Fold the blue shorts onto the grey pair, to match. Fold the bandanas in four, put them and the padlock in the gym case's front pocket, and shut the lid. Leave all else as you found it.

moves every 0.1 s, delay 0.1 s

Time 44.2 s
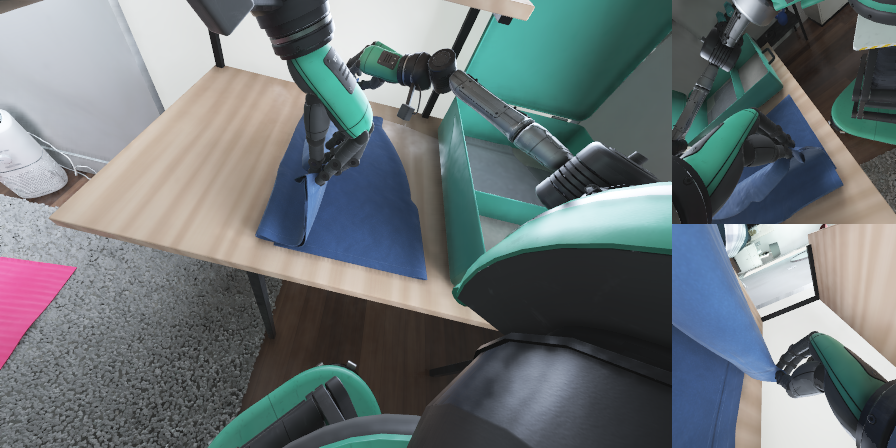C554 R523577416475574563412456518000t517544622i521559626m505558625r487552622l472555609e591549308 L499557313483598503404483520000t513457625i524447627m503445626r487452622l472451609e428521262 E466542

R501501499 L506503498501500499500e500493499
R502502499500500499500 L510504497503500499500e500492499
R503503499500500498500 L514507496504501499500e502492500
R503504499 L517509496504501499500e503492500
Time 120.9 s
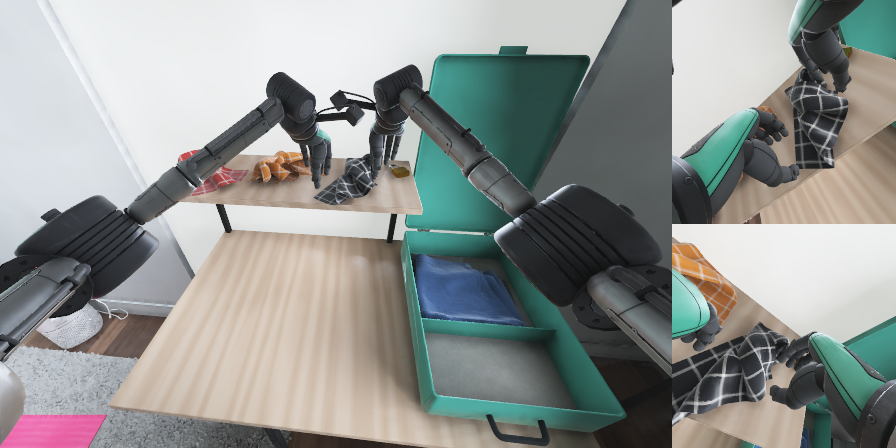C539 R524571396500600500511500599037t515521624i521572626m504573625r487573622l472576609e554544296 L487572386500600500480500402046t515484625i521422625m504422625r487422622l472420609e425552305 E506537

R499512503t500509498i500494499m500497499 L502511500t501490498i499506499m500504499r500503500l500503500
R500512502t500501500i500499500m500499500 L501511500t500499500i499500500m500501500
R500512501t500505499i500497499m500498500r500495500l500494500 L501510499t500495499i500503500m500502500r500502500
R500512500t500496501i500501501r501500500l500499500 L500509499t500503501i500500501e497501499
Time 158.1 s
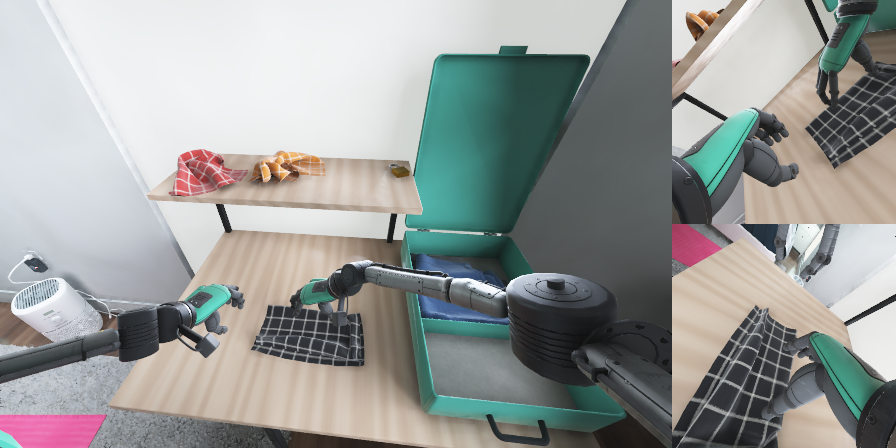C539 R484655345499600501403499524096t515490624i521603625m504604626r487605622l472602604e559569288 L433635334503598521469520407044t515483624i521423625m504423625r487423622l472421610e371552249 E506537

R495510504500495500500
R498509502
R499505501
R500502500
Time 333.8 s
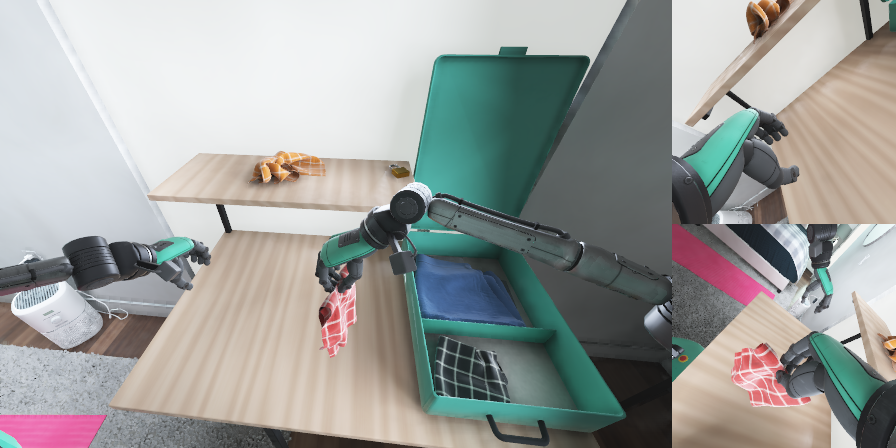C539 R500601327500600499401501512000t517545621i520560625m504558624r488554622l472556609e592556281 L415613349502599517481517403050t514486624i521421625m503420625r487420621l472418609e370535250 E506537

hold
hold
hold
hold
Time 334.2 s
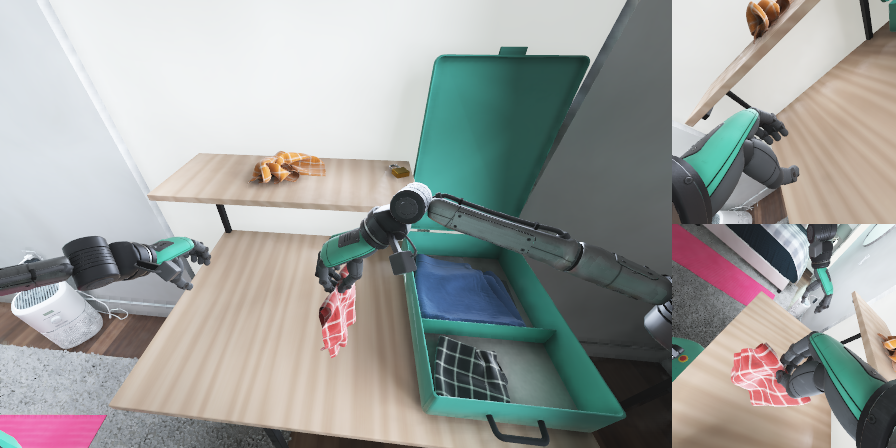C539 R500601327500600499401501512000t517545621i520560625m504558624r488554622l472556609e592556281 L415613349502599517481517403050t514486624i521421625m503420625r487420621l472418609e370535250 E506537

hold
hold
hold
hold
hold
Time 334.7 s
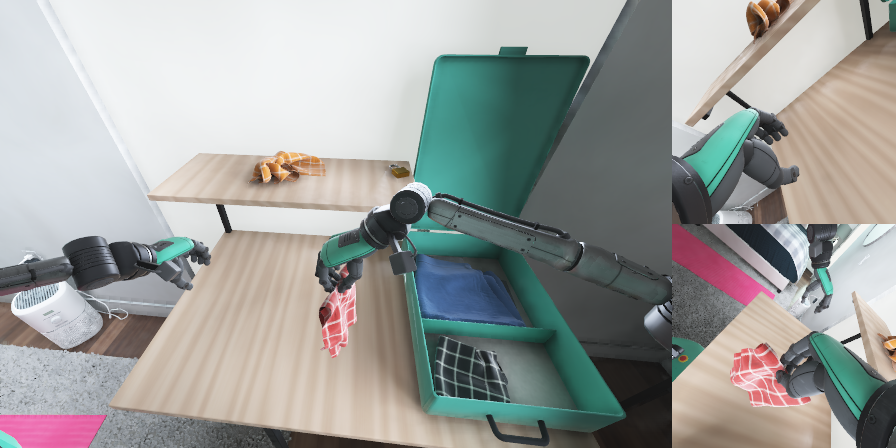C539 R500601327500600499401501512000t517545621i520560625m504558624r488554622l472556609e592556281 L415613349502599517481517403050t514486624i521421625m503420625r487420621l472418609e370535250 E506537

hold
R502499499 L500499500
R504499499 L500497501501500500500t501499501
R509498498 L502493503502499500500
R514496497 L503490504502498499500r500501500
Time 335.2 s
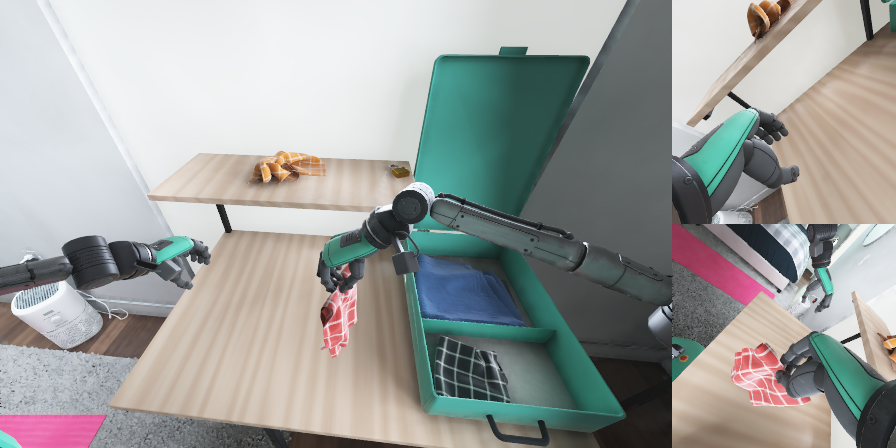C539 R501600327501600499401501512000t517545621i520560625m504558624r488554622l472556609e593555280 L415612349502598518481518403050t515486624i521421625m503420625r487420621l472418609e370535250 E506537

R521494495 L505485505502497499500m501501500
R526493494 L506481507503496499500m501500500l500501500
R530493494501499500500e522492483 L506479508504495499500t500495499i500502500m500501499
R532492493 L506478509504495498500t500499500m500502500r500501500l500501500
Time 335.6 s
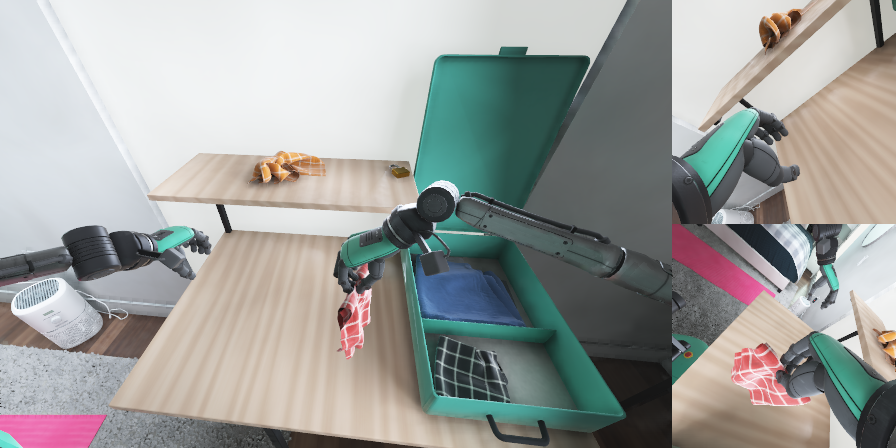C539 R510598325500600500401500512000t517545621i520560625m504558624r488554622l472556609e599555276 L417605352502598522486522403049t515485625i521421625m504421625r487421621l472419609e370534250 E506537

R532492493 L506478509504496498500t500496499
R532493493 L506477509504496499500t500501500r500501500l500501500
R532493493 L506478509503495499500r500501500
R533493494 L507478509503495498500t500501500i500499500r500501500l500501500
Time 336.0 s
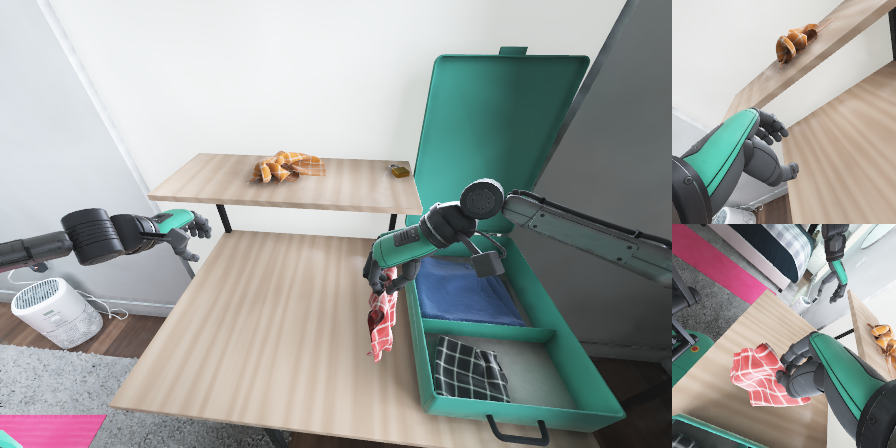C539 R524595322500600501401500511000t517545621i520560625m504558624r488554622l472556609e608552267 L419596356503596527493528404044t515482624i521423625m504423625r487422621l472420609e370535250 E506537

R533495494 L507480509502495498500i500501500m500501500
R532497494 L506481510501495499500r500501500l500501500
R532499494499500499500 L506483510500495499500t500496500i500502500
R533500495 L506483511499495499500t500499500m500501500r500501500l500501500
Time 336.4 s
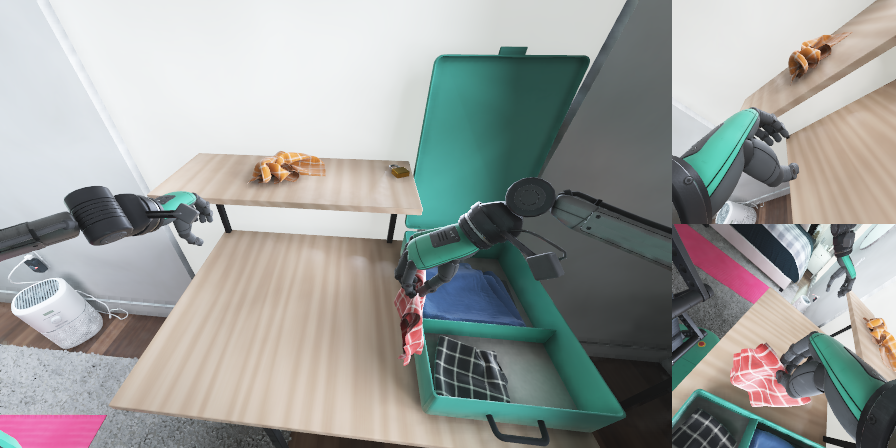C539 R537593319500600500401500511000t517545621i520560625m504558624r488554622l472556609e615550258 L422588360503595530501530405044t515483624i521423625m504423625r488423622l472421609e370541252 E506537

R533501495500500498500 L506484511498494499500
R533501495 L507484510498494499500i500499500
R533501495500500498500e509490481 L507484510498495500500i500500501
R534501495 L507484510498495500500r500501500l500501500
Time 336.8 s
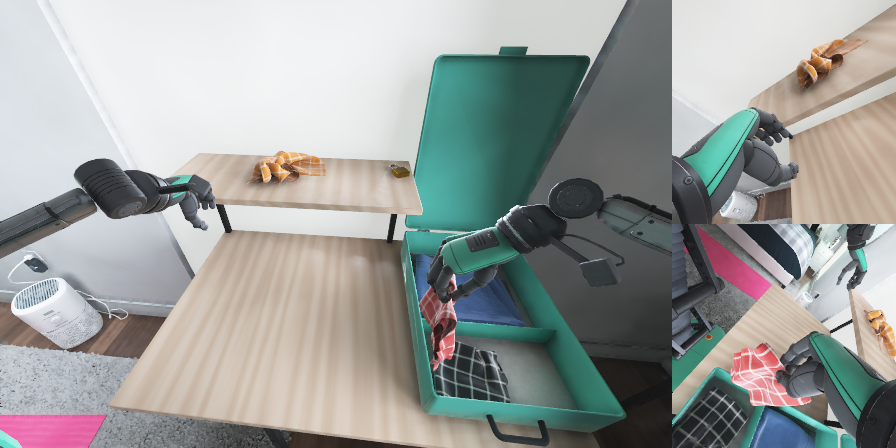C539 R551593317502600501401502511000t517545621i520560625m504558624r488554622l472556609e619547249 L424581364503596527509527404042t515481624i521424625m504424625r488423622l472421609e374552258 E506537

R534500495499500498500 L506485510498495499500t500496500i500502500m500501500
R533501495 L506485510498494499500t499500500
R533501495 L506484510498494499500
R533501495500500498500 L507484510498494499500t500501500r500501500l500501500
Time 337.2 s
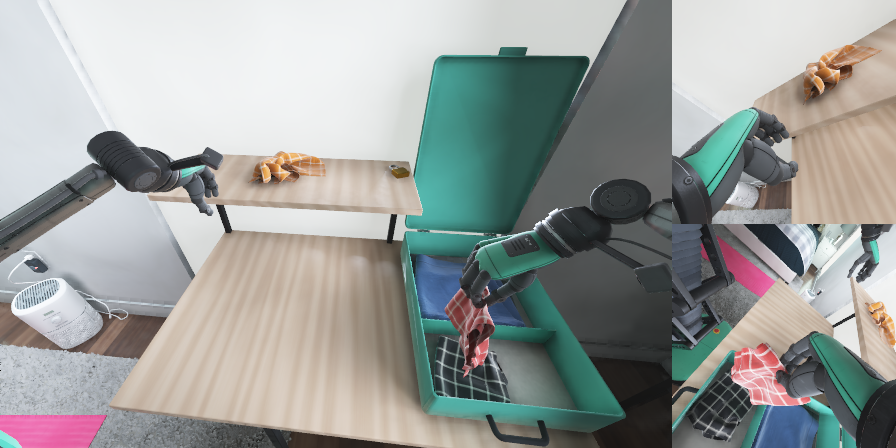C539 R565594314504600500401504511000t517545621i520560625m504558624r488554622l472556609e622544242 L427575368502597524517523404040t515480624i521425625m504425625r488424622l472422609e379559266 E506537

R533502495 L507485511498494499500
R531503495500500498500 L507487513498493499500
R530506496500500498500 L507491517497492499500t500496500i500502500m500501500
R529510497499500498500 L508494521496490499500t500499500i500501500r500501500l500501500
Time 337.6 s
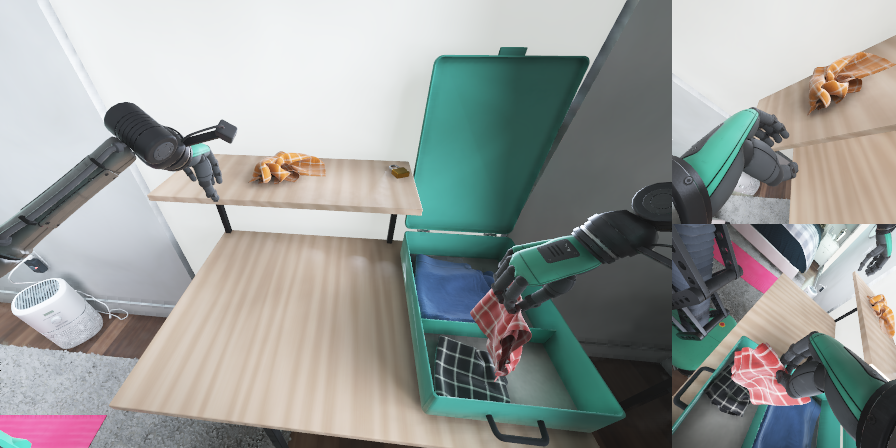C539 R579595312507600500401507511000t517545621i520560625m504558624r488554622l472556609e624542235 L430570373502598521527520406040t515481624i521426625m504425625r488425622l472423609e386562276 E506537

R527514497499500498500 L510498526495488500500t500496500i500502500m500501500
R526517497500500497500 L511502529494486500500t500501500i499500500r500501500l500502500
R525518498500500497500 L512504531494485500500i500501500m500501500r500501500
R524519498500500497500 L511504532494485500500t500501500m499500500r500501500
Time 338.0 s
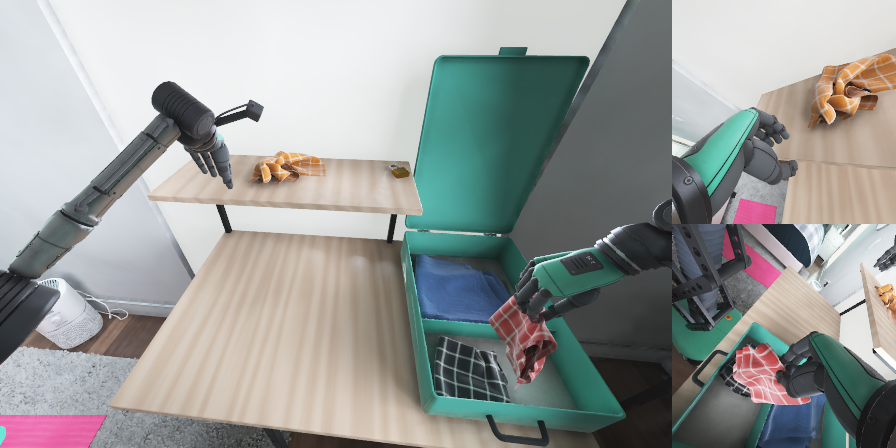C539 R590601311510600499401510511000t517545621i520560625m504558624r488554622l472556609e624542232 L434570383500599512543511411037t515478624i521427625m504426625r488426622l472424609e399562289 E506537

R523519497 L511504532494485500500m500501500r500501500
R522518497500500498500 L510504529495486500500m500500501r500501500
R518514498500500498500 L508504524496489500500t500496500i500502500m500501500
R514510499500500498500 L505503518497491500500t500499500i500501500m500501500
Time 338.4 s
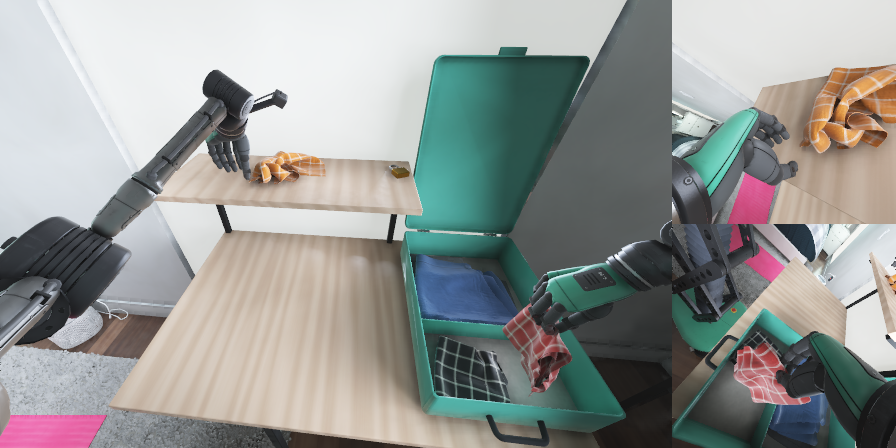C539 R600609310513599499401513511000t517545621i520560625m504558624r488554622l472556609e624542231 L439572395499600503561503421037t515479624i521428625m504427626r488427622l472425609e417557301 E506537

R508506499 L502502512498494500500
R504503499 L501501506i500499500
L500500502
hold
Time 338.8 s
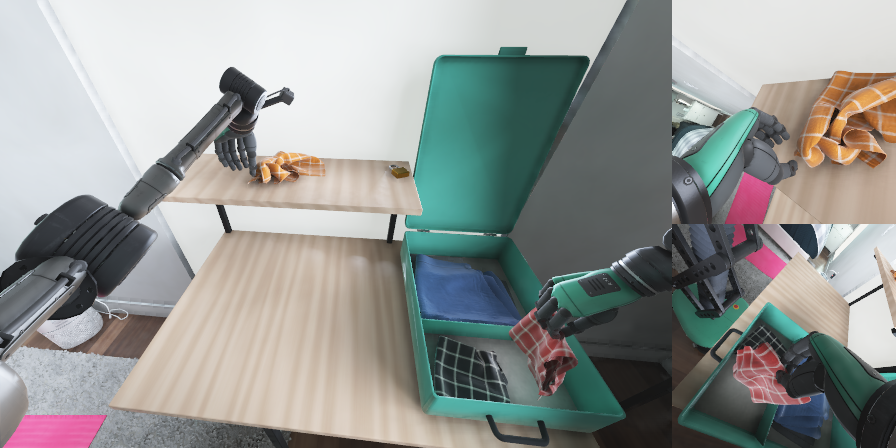C539 R603611309514599499402514511000t517545621i520560625m504558624r488554622l472556609e624543231 L440573399499600500566500425035t515478624i521429625m504428625r488427622l472425609e425552305 E506537

hold
hold
hold
hold
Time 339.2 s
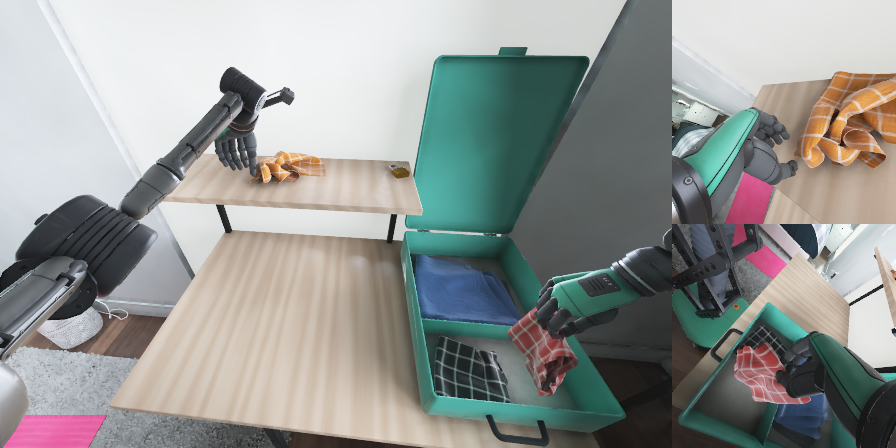C539 R603611309514599499402514511000t517545621i520560625m504558624r488554622l472556609e624543231 L440572399499600500566501425035t515478624i521428625m504428625r488427622l472425609e425552305 E506537

hold
hold
hold
R500501500
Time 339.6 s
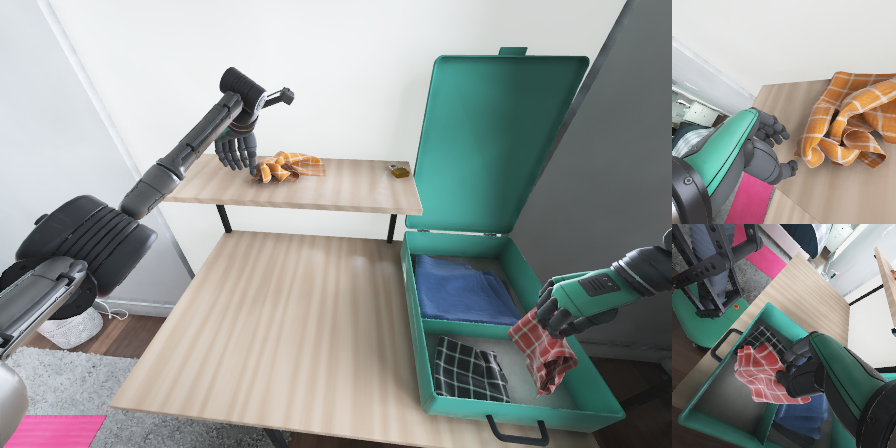C539 R603611309514599499402514511000t517545621i520560625m504558624r488554622l472556609e624543231 L440572399499600500566501425035t515478624i521428625m504428625r488427622l472425609e425552305 E506537

R501503500
R501507499
R502512499500500499500
R504518499
